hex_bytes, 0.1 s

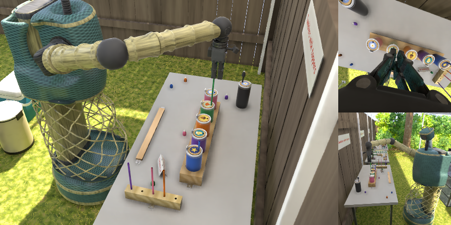R 217 810 1278, 1 100 0, -28 0 -96, 6. Base. Camera 1147, 0 63 78, 100 1 0

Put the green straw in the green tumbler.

80080284F800800800F76800800800
